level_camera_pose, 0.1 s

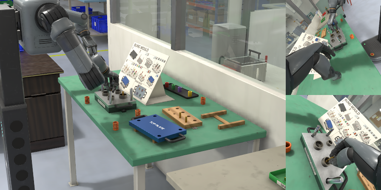R -179 728 2163, 7 100 5, 53 -8 84, 1, tips 17 38 124, 24 58 125, 6 53 123, -13 42 59. L -333 636 2512, 0 100 0, -64 0 77, 61, tips 17 -8 124, 27 -85 125, 6 -86 125, -13 -40 67. Base. Camera 828, 0 33 94, 100 1 0
R455682791507600505553492584001t500500500i500500500m500500500r500500500 L417659878500600500436500577061t500500500i500500500m500500500r500500500 B500500500

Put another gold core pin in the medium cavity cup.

R455684791507600505553492584001t501505499i499495498
